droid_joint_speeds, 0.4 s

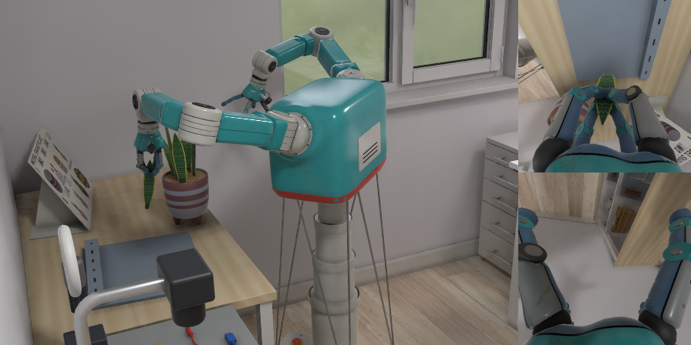R joints 102 71 -81 129 89 -73 64, 418 -195 256, 35 9 -93, 89 27 37, 126, tips 0 -94 107, 94 0 109, 0 95 109, -95 0 109. L joints 105 104 -94 117 106 -84 -60, 376 436 268, 10 1 -99, 5 100 1, 0, tips 0 8 120, 9 0 121, 0 -5 123, -5 0 122. Torso joints 435. Base. Camera -779 1820 920, 47 -81 -35, -88 -48 -5

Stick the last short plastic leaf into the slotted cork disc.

[0.00, 0.00, 0.00, 0.00, 0.00, 0.00, 0.00, 0.00, 0.000, 0.000, 0.000, 0.000, 0.000, 0.000, 0.000, 0.000, 0.000, 0.000, 0.000, 0.000, 0.42, -0.09, 0.06, 0.53, 0.17, -0.07, -1.07, 1.00, 0.000, 0.019, 0.014, 0.022, 0.000, 0.023, 0.000, -0.017, 0.024, -0.020, 0.000, 0.025, 0.001, 0.000, 0.000, 0.000]
